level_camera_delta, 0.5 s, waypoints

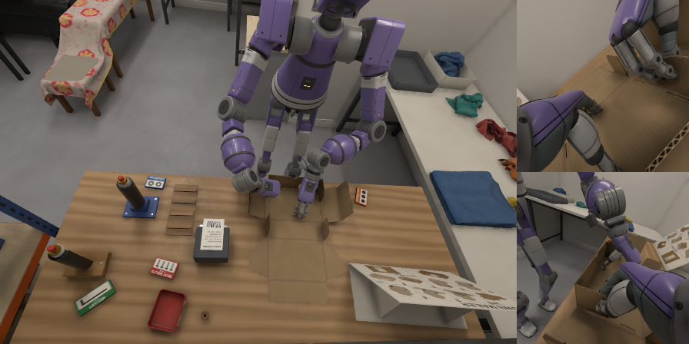R 146 880 470, 1 96 29, 100 0 -2, 0, tips 15 42 124, 22 54 125, 5 54 125, -12 51 121. L 286 923 435, -1 100 -3, 23 3 97, 96, tips 15 13 122, 21 -105 125, 4 -107 125, -12 -107 122. Base. Camera 937, 10 84 53, 99 -12 0

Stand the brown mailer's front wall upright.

R499516491501500500500t504539477i497480490m499487493r501494497 L501520506502500499492t504494502i501498499m501507503r500501500 B500500500
